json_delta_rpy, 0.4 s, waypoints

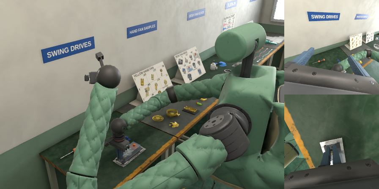R 640 18 47, 0 0 -100, 98 -22 0, 8. L 628 158 590, 65 -66 -39, -74 -67 -10, 110. Base. Camera 14 1001 1022, 39 -80 -45, -90 -44 0

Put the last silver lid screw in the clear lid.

{"right": {"position": {"x": 0.5, "y": -0.9, "z": -12.1}, "rotation": {"roll": -0.3, "pitch": 0.2, "yaw": 0.0}, "grip": 0.00}, "left": {"position": {"x": 0.3, "y": -0.5, "z": 0.0}, "rotation": {"roll": 0.1, "pitch": -0.1, "yaw": 0.0}}, "base": {"forward": 0.3, "left": -0.1, "turn_left": 0.0}}
